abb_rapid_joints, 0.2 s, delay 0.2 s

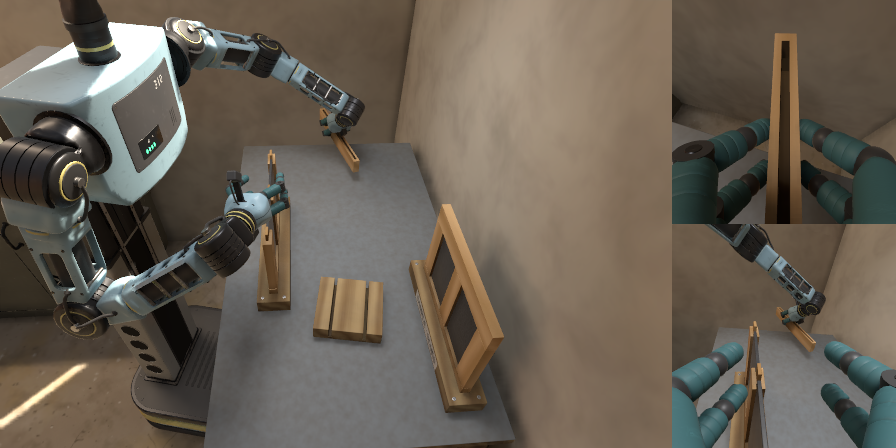R joints -7 11 -4 134 -94 86 -155, 330 -15 326, 1 98 -21, 98 3 20, 59, tips 19 -38 131, 19 38 131, -19 38 131, -19 -38 131. L joints 46 61 -74 64 43 -89 -137, 374 620 77, -36 62 -69, 86 50 0, 13, tips 19 15 130, 19 -14 130, -19 -15 130, -19 15 130. Torso joints 821. Base. Camera 564 -635 880, -9 70 -71, 99 16 3
T_ROB_R: MoveAbsJ [-6.8,11.3,-4.2,133.6,-94.4,85.8,-155.0], vmax, fine, tool0;
T_ROB_R: g_MoveTo 59.2;
T_ROB_R: Set_thumb [18.6,-37.6,130.9];
T_ROB_R: Set_index [18.6,37.8,131.2];
T_ROB_R: Set_middle [-18.6,37.8,131.2];
T_ROB_R: Set_ring [-18.6,-37.8,131.2];
T_ROB_L: MoveAbsJ [45.7,60.9,-73.5,63.8,43.4,-89.4,-136.9], vmax, fine, tool0;
T_ROB_L: g_MoveTo 12.9;
T_ROB_L: Set_thumb [18.5,14.8,129.6];
T_ROB_L: Set_index [18.6,-14.3,130.2];
T_ROB_L: Set_middle [-18.6,-14.5,130.4];
T_ROB_L: Set_ring [-18.6,14.8,130.1];
Set_torso [821.4];
Set_base [0.0,0.0,0.0];

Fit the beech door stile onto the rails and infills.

T_ROB_R: MoveAbsJ [-6.5,11.3,-4.0,133.1,-94.2,85.9,-155.1], vmax, fine, tool0;
T_ROB_R: g_MoveTo 59.5;
T_ROB_R: Set_thumb [18.6,-37.7,130.9];
T_ROB_R: Set_index [18.6,38.2,131.2];
T_ROB_R: Set_middle [-18.6,38.2,131.2];
T_ROB_R: Set_ring [-18.6,-38.2,131.2];
T_ROB_L: MoveAbsJ [45.9,60.6,-73.5,63.5,43.4,-89.5,-137.1], vmax, fine, tool0;
T_ROB_L: g_MoveTo 0.0;
T_ROB_L: Set_thumb [18.5,-11.0,115.6];
T_ROB_L: Set_index [18.6,23.4,103.3];
T_ROB_L: Set_middle [-18.6,23.3,104.4];
T_ROB_L: Set_ring [-18.6,-23.0,104.1];
Set_base [-40.1,0.6,10.5];
